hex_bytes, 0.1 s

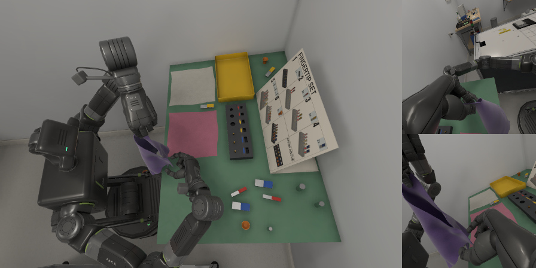R -204 653 219, -86 42 30, 33 0 94, 22, tips 15 20 125, 15 69 125, 6 44 74, -10 40 66, -22 39 60. L -252 487 261, -20 98 -8, -39 0 92, 0, tips 14 -40 125, 18 -52 126, 6 -45 63, -10 -43 56, -22 -42 51. Base. Camera 846, -13 89 45, 99 14 0

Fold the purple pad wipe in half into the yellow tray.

800800800800800800D778018138008017F2800800800800800800800800800800800800800800800800FEC800800800800800800800800800800800800800800800800800800
